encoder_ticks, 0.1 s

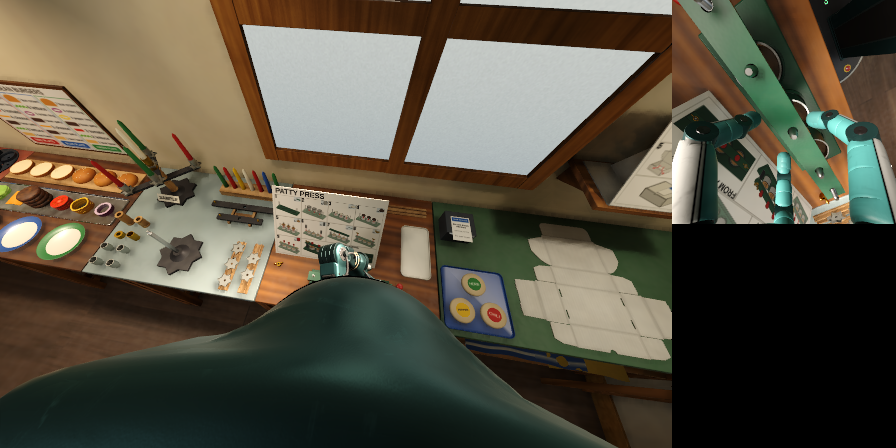R joints -13 -8 111 -36 -93 -113, 347 2 92, -6 2 -100, -49 87 5, 61, tips 0 -39 152, 34 20 152, -33 19 152. Torso joints 828. Base. Camera 96 11 887, 50 9 -86, 17 -99 0
1897,1962,3310,1637,992,768,61,0,-39,152,34,20,152,-33,19,152,828,0,0,2048

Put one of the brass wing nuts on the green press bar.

1897,1962,3310,1637,991,767,65,0,-40,152,35,20,152,-35,20,152,828,0,0,2048
